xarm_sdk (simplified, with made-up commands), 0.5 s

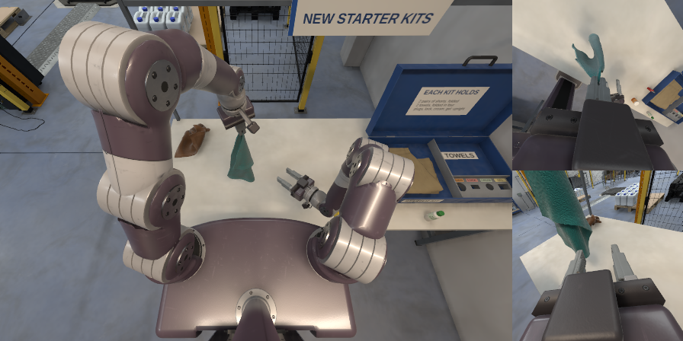R 400 -124 1037, 69 69 -21, 71 -71 -1, 50. L 442 49 1295, 17 -6 -98, 42 -90 13, 3. Base. Head 0 62. Camera 7 -1 1829, 47 0 -88, 0 -100 0
right.set_servo_cartesian([399.9, -123.8, 1036.7, -178.5, -77.8, 43.5])
right.set_gripper_position(450)
left.set_servo_cartesian([442.3, 48.6, 1294.7, 172.5, -7.2, 25.8])
left.set_gripper_position(23)
base.move(0.0, 0.0, 0.0)
head.move(-0.1, 62.1)

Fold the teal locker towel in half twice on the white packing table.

right.set_servo_cartesian([400.0, -123.7, 1036.8, -178.5, -77.8, 43.5])
left.set_servo_cartesian([432.5, 47.9, 1294.5, 177.5, -2.4, 25.4])
left.set_gripper_position(0)
base.move(-0.1, 0.1, 0.0)
